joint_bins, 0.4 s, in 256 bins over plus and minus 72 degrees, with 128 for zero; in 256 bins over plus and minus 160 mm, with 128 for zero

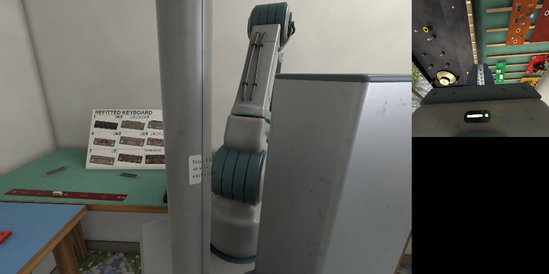R joints 45 27 1 114 -15 36 -100, 380 -351 93, -5 -15 -99, 93 -37 1, 13. Torso joints 491. Base. Camera -277 202 445, 90 -32 -30, -34 -94 1

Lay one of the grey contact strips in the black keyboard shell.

108 122 127 148 123 117 154 0 128 128 128 128
